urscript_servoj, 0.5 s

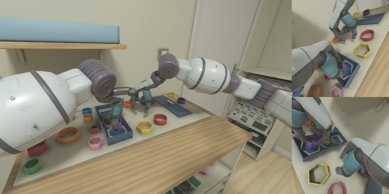R joints 123 42 -75 106 73 -72 32, 781 -53 969, 0 -1 -100, 84 54 -1, 21, tips 21 29 153, 23 87 155, 9 54 92. L joints 121 48 -72 117 69 -76 41, 722 85 963, 0 1 -100, -89 46 0, 18, tips 21 -32 153, 23 -85 154, 9 -56 78. Torso joints 291. Base. Camera 253 195 1288, 81 -42 -40, -45 -89 4
servoj([2.1480, 0.7266, -1.3097, 1.8497, 1.2655, -1.2566, 0.5637]) # right
rq_move(209) # right
set_thumb([0.021, 0.029, 0.153]) # right
set_index([0.023, 0.087, 0.155]) # right
set_middle([0.009, 0.054, 0.092]) # right
servoj([2.1046, 0.8346, -1.2648, 2.0408, 1.2050, -1.3247, 0.7208]) # left
rq_move(216) # left
set_thumb([0.021, -0.032, 0.153]) # left
set_index([0.023, -0.085, 0.154]) # left
set_middle([0.009, -0.056, 0.078]) # left
set_torso([0.291])
set_base([0.000, 0.000, 0.0000])

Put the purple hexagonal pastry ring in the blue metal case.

set_index([0.023, 0.086, 0.154]) # right
set_middle([0.009, 0.054, 0.093]) # right
servoj([2.0806, 0.8370, -1.2719, 2.0508, 1.1666, -1.3172, 0.7627]) # left
rq_move(248) # left
set_thumb([0.022, -0.042, 0.151]) # left
set_index([0.023, -0.077, 0.152]) # left
set_base([0.000, 0.000, 0.0004])
